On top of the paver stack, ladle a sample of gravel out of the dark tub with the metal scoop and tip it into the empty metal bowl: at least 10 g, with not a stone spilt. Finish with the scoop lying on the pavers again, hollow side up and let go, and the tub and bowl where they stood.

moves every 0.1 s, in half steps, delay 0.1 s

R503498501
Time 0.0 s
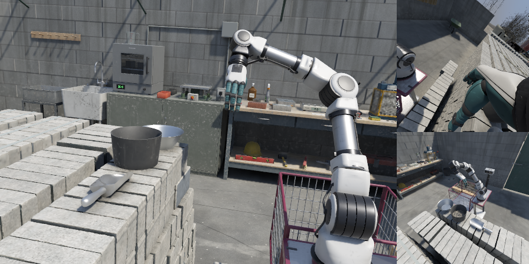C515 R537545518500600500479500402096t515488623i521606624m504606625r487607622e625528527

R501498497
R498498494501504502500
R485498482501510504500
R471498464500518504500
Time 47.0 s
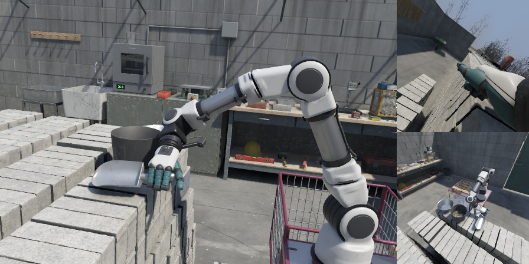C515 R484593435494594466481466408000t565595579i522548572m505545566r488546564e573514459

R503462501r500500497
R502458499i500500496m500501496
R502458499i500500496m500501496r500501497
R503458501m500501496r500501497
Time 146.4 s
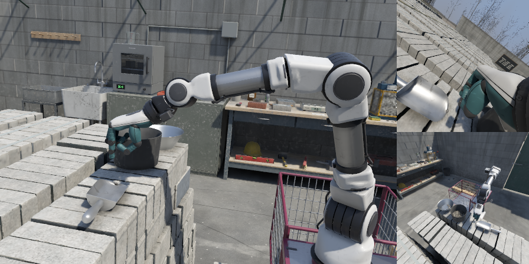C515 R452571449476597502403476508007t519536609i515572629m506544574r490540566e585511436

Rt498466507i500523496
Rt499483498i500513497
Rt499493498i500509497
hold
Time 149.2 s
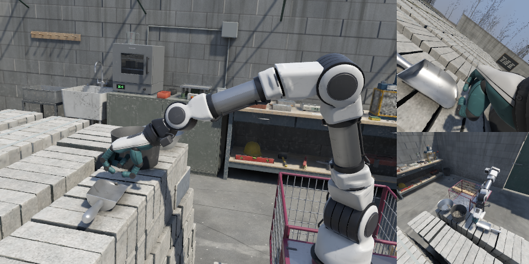C515 R452587450476597502403476508008t518530606i518563608m507543575r490540566e582512438

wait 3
R503498501t500502500i500498500
Ri500497499m500500499
R501504502t500501500i500499500
R501506502t500503499i501496499r500500499
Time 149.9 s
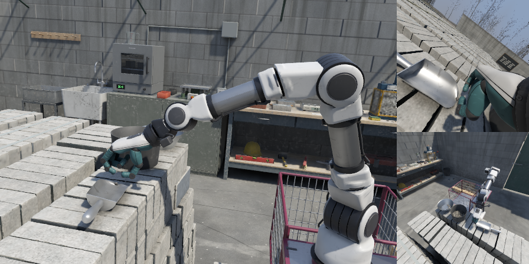C515 R452587450476597502403476508006t518532606i518561607m507543574r490540566e581512438

R498510501t500501500i500501500m499500500r501500500
R498510501i500501500r501500500
R498512501r500500501
R500512500r499500500
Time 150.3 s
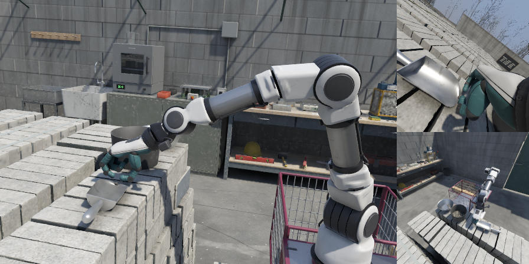C515 R451590449476597502403476508005t518533606i518562608m506543574r491540566e580513438

R500512500
R498510501
R500506500t500499501
R500506500
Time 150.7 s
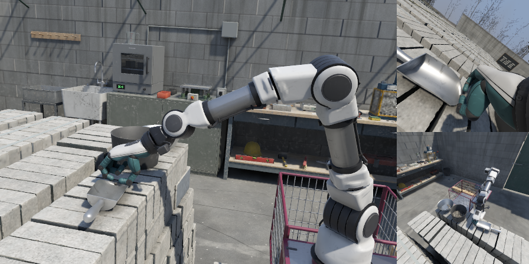C515 R451592449476597502403475508004t518534605i518561607m506543574r490540566e578513439

Rt500498502
Ri499501502
hold
R503506501t500497502
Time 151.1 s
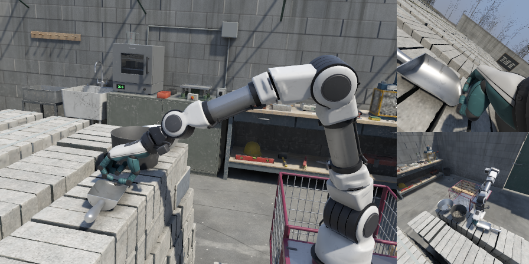C515 R450592449476597502403475508004t517534605i518561607m506543574r490540566e578513439

hold
Rt500497503
Rt500497503
R503506501500500496500t500496503i499502502
R503504501500500489500t500496503
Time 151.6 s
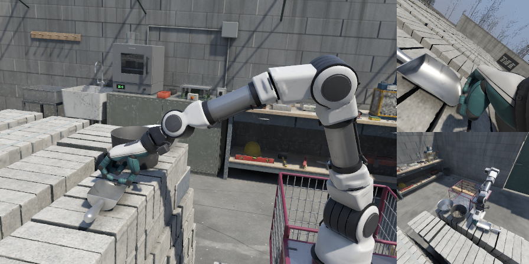C515 R450592449476597501403476508004t517533606i518561607m506543574r490540566e578513438

R501504502499500481500
R501502502498500473500i499502503e468522467
R501502502498500473500t500495503
R502502499500500477500i499502502
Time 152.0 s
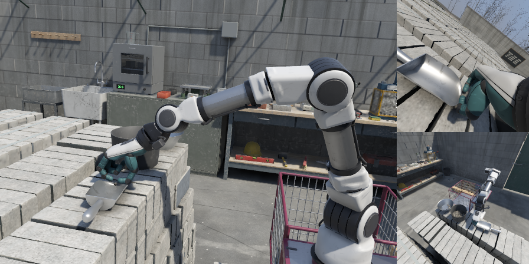C515 R450592449490599501401490508005t518533607i518561608m506543574r490540566e573517433

R504506500499500485500
R504512500
R504514500i499502501
Rt499497500
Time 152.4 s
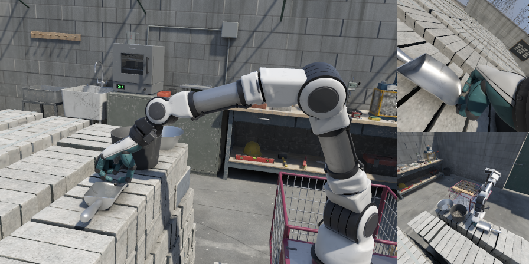C515 R451593449498600500400498508007t518531607i517563609m506543574r490540566e571518433

Ri500499499
Rt500498502
Ri500499499
Rt501499501i501497498
Rt501502499i501495497m500500499r500500499
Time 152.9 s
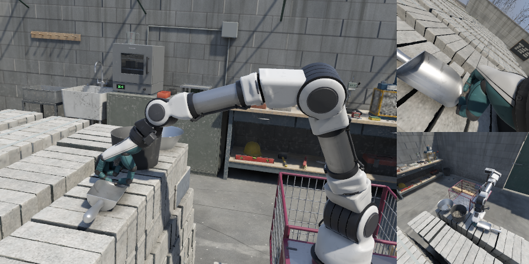C515 R451593449498600500400498508007t517531606i518562608m506543574r490540566e571518433

Rt500504499i501493497m501500497r500500497
Rt501505499
Ri500497499m500500497r500500497
Rt500501501i500500499m500500497r500500497
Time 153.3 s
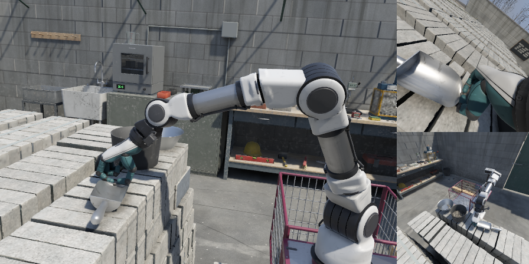C515 R451593449498600500400498508000t518536603i519557606m507543570r490540563e570518433

Ri500501500m500500497
Rt500499502i500502501m500500497r500501497
Rt500498502m500501498
Rm500501500r500501500
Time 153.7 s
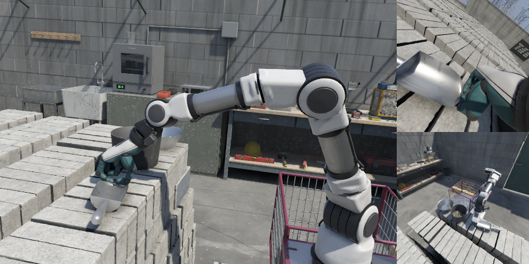C515 R451593449498600500400498508000t518536604i519559607m506544567r490541559e571518433

Rt500497502i500501500m500500502
Rm500500503r500500502
Rr500499502
Ri500501501m500500502r500499503
Rm500500502
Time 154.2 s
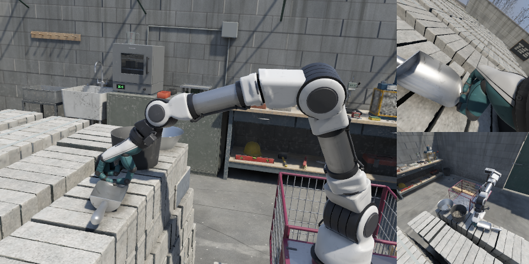C515 R451593449498600500400498508001t518536604i519560607m507544569r490541562e571518433

Ri499501501
Rt499497503i499501500m500500502r500500501
R504498500t499495503i499502500m500500503r500500502
R504492500t500495503i500503500r500500503
R503488501501498502500t500495502
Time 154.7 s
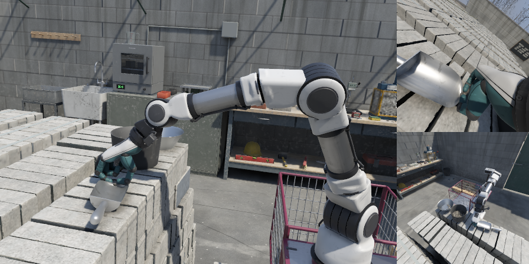C515 R451593449498600500400498508005t517534605i518563608m507544573r490540565e571518432

R502486499501492504500t500495502i500501500
R502486499500488506500t500498501
R502490499500488504500
R502492499499492503500t500501500
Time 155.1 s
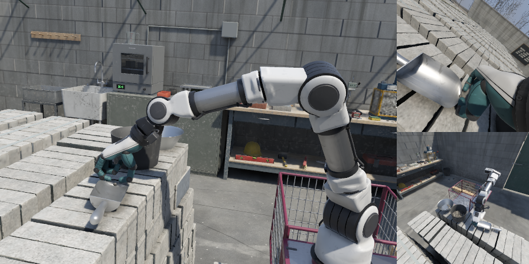C515 R450591449495600500400495501009t517530607i518564608m507544574r490540566e572517435

R502494499501496502500
hold
hold
hold
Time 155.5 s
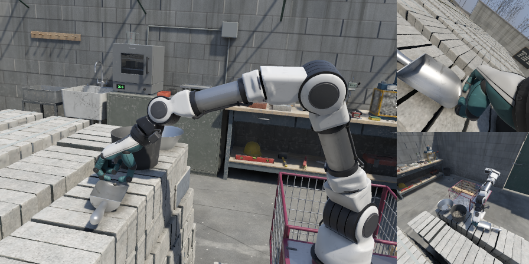C515 R450591448495600500400495499009t517530607i518564608m507544574r490540566e572517436

hold
R503498503
hold
R503500501
R503502501
R503504501
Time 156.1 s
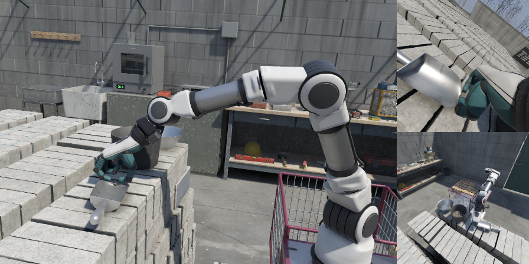C515 R450591448495600500400495499009t517530607i518564608m507544574r490540566e572517436

R503502501
R503500501
R503500501
hold
hold
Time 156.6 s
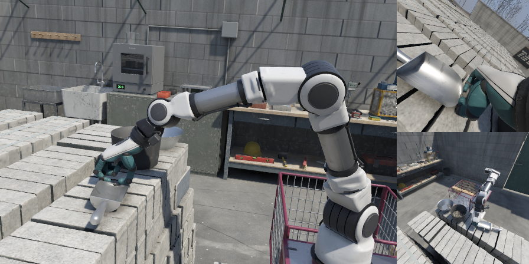C515 R450592448495600500400495499008t517531606i518564608m507544574r490540566e572517436

Rt500499500
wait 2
R503500501t500504501i500495500
hold
R502500499i500497500
Rt500502500i500501499
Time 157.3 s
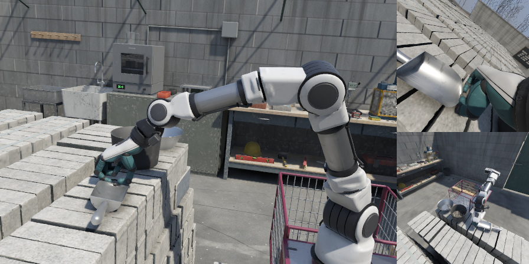C515 R450592448495600500400495499004t517534606i518561608m507544574r490540566e572517436

hold
R504500500t500498500i500499499
Rt501499500i501496499m500500499r500500499
Rt501500500i501495499m500500497r500500497
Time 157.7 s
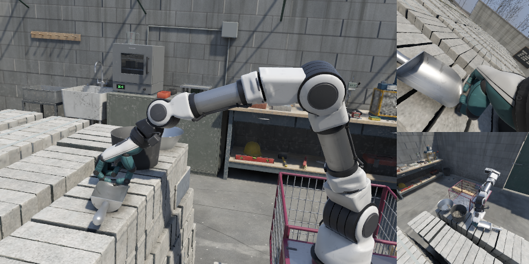C515 R450593448495600500400495499003t517535605i518562607m507544574r490540566e572517436

hold
Rt500501500i500496499m500500497r500500497
Rt500501500m500500497r500500497
Rt500502500i500497499m500500497
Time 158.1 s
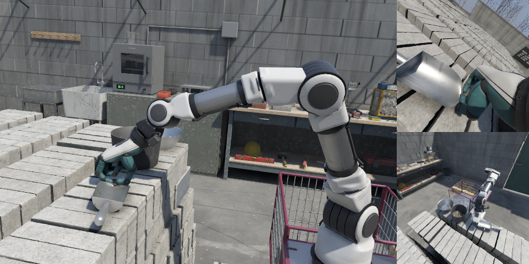C515 R450593448495600500400495499000t518536605i518558607m507544570r490540563e572517436

Ri500497499m500500497r500500497
Rt500502500m500500497r500501497
Ri500498500m500500497
Rt500502500i500498500m500501498r500501498
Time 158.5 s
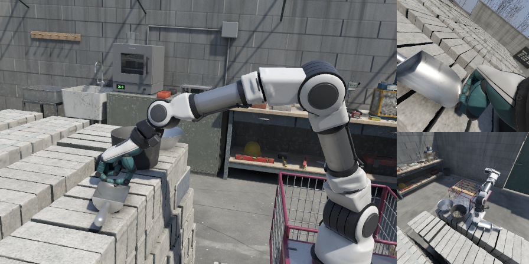C515 R450593448495600500400495499000t518537605i519555606m507544566r490541559e572517436

Rr500501499
Rt500502500i500498500r500501499
hold
Rt500498500i500503500m500500502r500499502
Rt500493501i499509501m500498504r500499505
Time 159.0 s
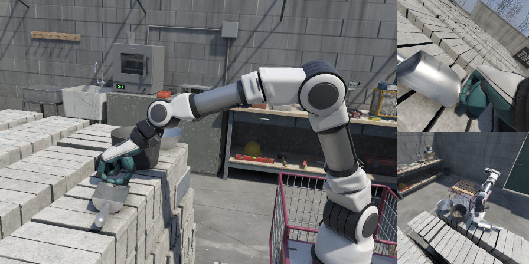C515 R450593448495600500400495499000t518539605i519553607m507545565r490542558e572517436

Rt499490501i498512501m499499508r500499505
Rt499491502m499499507r500499506
Rt499495501m500501505
Rt500498500m500500502r500499503
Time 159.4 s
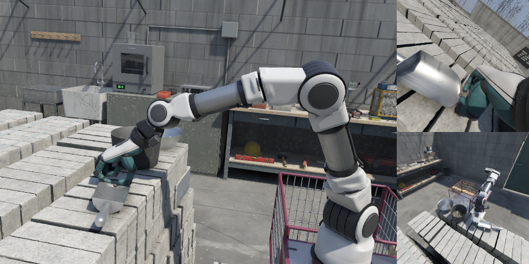C515 R450593448495600500400495499010t517529607i518565608m506543573r490541564e572517436

hold
Rm500500501
R503494501
R503492501
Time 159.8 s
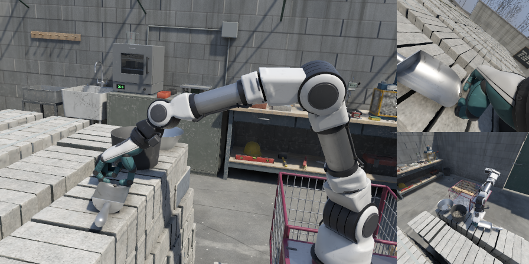C515 R450593448495600500400495499011t517528606i517566608m506543574r490540566e572517436

R503490501
R503486503
R503480503500500504500
R503476503499498509500
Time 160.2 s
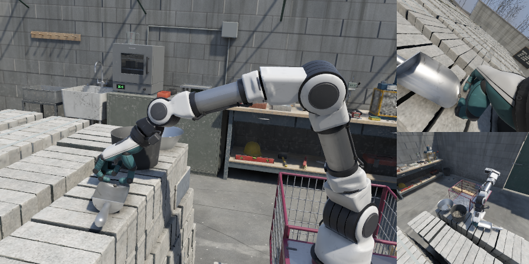C515 R450591448494600500400494499011t517528606i517566608m506543574r490540566e573516436

R505470502499498515500
R505466502499496520500
R509464501500496522500
R507468502499496520500
